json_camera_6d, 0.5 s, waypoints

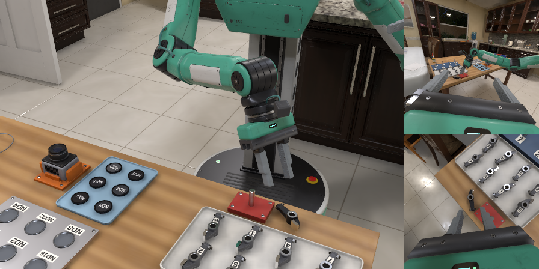R 155 85 898, 25 96 13, -86 28 -42, 41. L 482 -231 1003, -89 31 -34, -45 -39 81, 110. Camera 639, -1 -84 -54
{"right": {"position": [0.155, 0.085, 0.898], "rotation": [0.440, 0.005, -0.898, -0.862, 0.281, -0.421], "gripper": 0.041}, "left": {"position": [0.482, -0.231, 1.003], "rotation": [-0.123, -0.868, -0.482, -0.446, -0.385, 0.808], "gripper": 0.110}}

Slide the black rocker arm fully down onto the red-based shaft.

{"right": {"position": [0.161, 0.109, 0.904], "rotation": [0.447, 0.027, -0.894, -0.860, 0.287, -0.422], "gripper": 0.041}, "left": {"position": [0.482, -0.232, 1.004], "rotation": [-0.123, -0.868, -0.481, -0.446, -0.384, 0.808], "gripper": 0.110}}
